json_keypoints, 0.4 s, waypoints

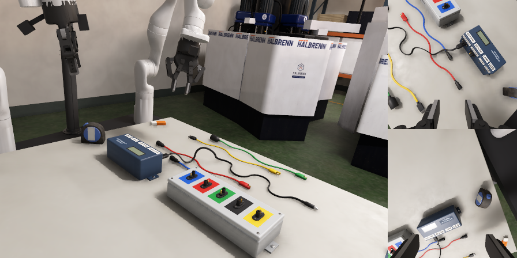R 393 -240 268, 8 15 -99, -82 57 2, 85. L 500 64 206, 12 -36 -93, -67 -72 19, 36. Camera 1032 -619 383, -53 77 -35, 80 59 9
{"right": {"points": [383.7, -257.9, 386.1, 436.7, -269.7, 266.8, 349.9, -210.1, 268.8]}, "left": {"points": [484.9, 106.7, 316.7, 480.9, 43.6, 211.0, 518.5, 83.7, 200.5]}}

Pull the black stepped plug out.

{"right": {"points": [383.8, -257.7, 386.1, 436.7, -269.6, 266.7, 349.9, -210.0, 268.8]}, "left": {"points": [534.7, 99.3, 270.5, 521.8, 18.2, 178.6, 571.5, 41.5, 168.1]}}
